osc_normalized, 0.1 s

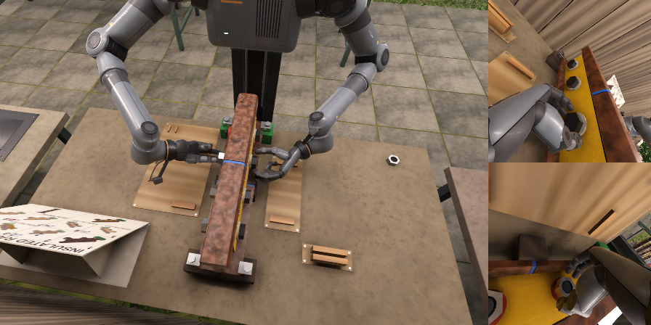R 432 -64 111, 0 100 0, -67 0 -74, 48, tips 17 14 123, 26 77 125, 6 78 124, -13 40 63. L 430 70 115, -1 -100 -1, -93 1 36, 48, tips 16 -15 124, 26 -79 124, 6 -80 124, -13 -41 62. Base. Camera 840 87 795, -51 -8 -86, -15 99 0

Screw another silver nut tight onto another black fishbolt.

[0.004, -0.003, -0.002, -0.003, -0.194, 0.002, 0.03, 0.000, 0.000, 0.000, 0.000, 0.000, 0.000, 0.000, 0.000, 0.000, 0.001, -0.001, 0.006, 0.000, 0.004, -0.002, 0.000, 0.198, 0.001, 0.01, 0.000, 0.000, 0.000, -0.001, 0.009, -0.003, 0.000, 0.000, 0.000, 0.000, 0.000, 0.000, 0.000, 0.000, 0.000]
